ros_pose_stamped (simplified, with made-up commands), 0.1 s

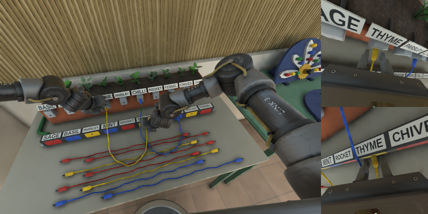R 544 34 37, 43 36 -82, 14 -93 -34, 29. L 629 242 112, 52 -23 -82, 14 -93 34, 29. Base. Camera 128 -7 649, 66 -6 -75, -10 -100 0
right_pose: {position: {x: 0.5440, y: 0.0336, z: 0.0371}, orientation: {x: -0.955, y: -0.028, z: -0.233, w: 0.183}}
right_gripper: {position: 0.0293}
left_pose: {position: {x: 0.6295, y: 0.2419, z: 0.1117}, orientation: {x: 0.948, y: 0.114, z: 0.255, w: 0.150}}
left_gripper: {position: 0.0293}
base: {forward: 0.0000, left: 0.0000, turn_left: 0.000}

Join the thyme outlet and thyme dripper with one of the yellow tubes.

right_pose: {position: {x: 0.5434, y: 0.0322, z: 0.0419}, orientation: {x: -0.955, y: -0.028, z: -0.233, w: 0.183}}
right_gripper: {position: 0.0304}
left_pose: {position: {x: 0.6283, y: 0.2427, z: 0.1166}, orientation: {x: 0.948, y: 0.114, z: 0.255, w: 0.150}}
left_gripper: {position: 0.0319}
